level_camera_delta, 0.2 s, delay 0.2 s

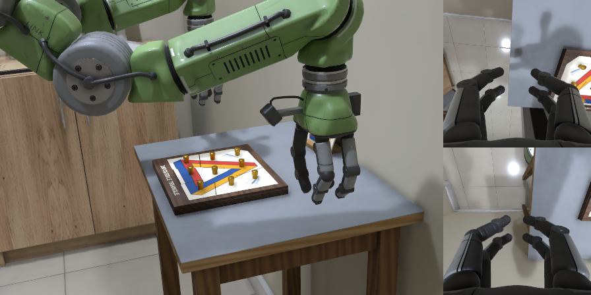R 127 357 716, 0 100 0, -30 0 95, 20, tips 19 -18 147, 18 18 146, -18 17 146, -18 -17 146. L -59 357 1224, 0 100 0, 34 0 -94, 45, tips 18 30 146, 18 -30 147, -18 -30 147, -18 30 146. Base. Camera 462, -2 37 93, 100 6 0

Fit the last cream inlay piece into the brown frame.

done
